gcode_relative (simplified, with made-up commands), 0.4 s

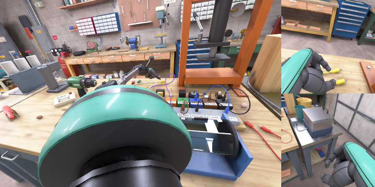R 428 -305 283, -13 46 -88, 96 29 1, 11, tips 15 28 124, 15 65 125, 7 43 74, -10 41 66, -22 39 59. L 318 874 66, 70 -6 -71, -9 -100 0, 11, tips 15 -28 124, 15 -65 125, 6 -43 74, -10 -40 66, -21 -39 60. Base. Head 80 30. Camera 70 89 425, 10 85 -51, 98 -18 -12

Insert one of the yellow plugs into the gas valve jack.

T1 G91 G1 X0.0 Y0.0 Z0.0 A0.0 B0.0 C0.0 S10.7
T2 G91 G1 X11.7 Y-1.9 Z-13.8 A0.7 B-0.2 C0.5 S10.7
